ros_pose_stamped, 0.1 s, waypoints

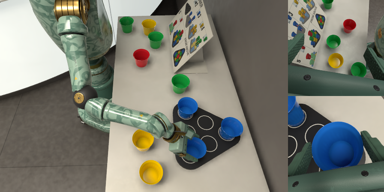R 468 -671 108, 71 -21 -67, -29 -96 0, 87. L 389 213 444, 4 -76 -65, -99 5 -11, 110. Base. Camera 249 -931 899, 4 55 -83, 100 -9 -1
right_pose: {position: {x: 0.4676, y: -0.6711, z: 0.1081}, orientation: {x: 0.903, y: -0.135, z: 0.404, w: 0.059}}
right_gripper: {position: 0.0871}
left_pose: {position: {x: 0.3892, y: 0.2130, z: 0.4438}, orientation: {x: 0.609, y: -0.672, z: 0.326, w: 0.267}}
left_gripper: {position: 0.1100}
base: {forward: 0.0000, left: 0.0000, turn_left: 0.000}

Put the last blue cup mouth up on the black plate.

right_pose: {position: {x: 0.4639, y: -0.6688, z: 0.0902}, orientation: {x: 0.904, y: -0.132, z: 0.401, w: 0.059}}
right_gripper: {position: 0.0819}
left_pose: {position: {x: 0.3883, y: 0.2130, z: 0.4435}, orientation: {x: 0.609, y: -0.672, z: 0.327, w: 0.265}}
base: {forward: -0.0004, left: 0.0000, turn_left: 0.000}
